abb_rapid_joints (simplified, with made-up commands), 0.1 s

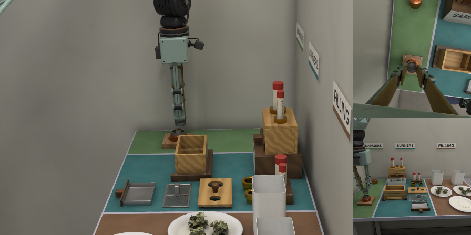R joints 33 50 88 -1 42 -122, 769 -475 116, 0 -1 -100, -100 0 0, 35. Torso joints 162. Camera -986 -636 706, 94 9 -33, 8 -100 -5
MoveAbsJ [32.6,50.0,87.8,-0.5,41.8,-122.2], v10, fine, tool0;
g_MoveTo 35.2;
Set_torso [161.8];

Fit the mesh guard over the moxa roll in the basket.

MoveAbsJ [32.3,50.7,88.0,0.2,41.5,-122.5], v100, fine, tool0;
g_MoveTo 31.9;
